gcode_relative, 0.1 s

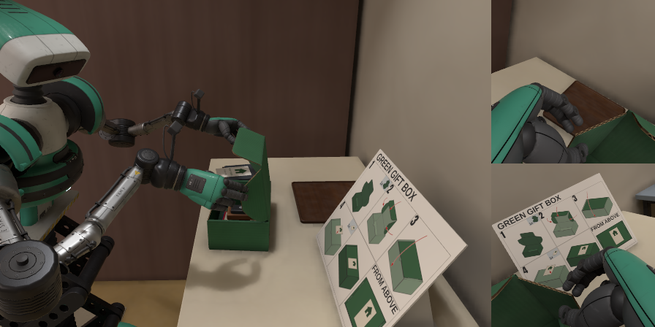R 565 -90 203, 63 57 -53, 70 -72 6, 18, tips 15 31 125, 24 63 126, 6 64 125, -10 40 66, -21 39 60. L 585 235 204, 61 -59 -53, -72 -69 -5, 21, tips 15 -29 124, 24 -65 125, 6 -64 125, -10 -40 66, -21 -39 60. Base. Camera 582 -920 626, 0 92 -39, 100 -1 -1

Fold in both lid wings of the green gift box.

T1 G91 G1 X3.6 Y3.2 Z-2.8 A0.0 B0.0 C0.0 S8.1
T1 M100 (thumb) 0.0 1.5 0.0
T1 M100 (index) 0.0 -1.6 0.0
T1 M100 (middle) 0.0 -1.4 0.0
T2 G91 G1 X3.4 Y-2.7 Z-3.3 A0.0 B0.0 C-0.1 S14.1
T2 M100 (index) 0.0 1.1 0.0
T2 M100 (middle) 0.0 1.5 0.0
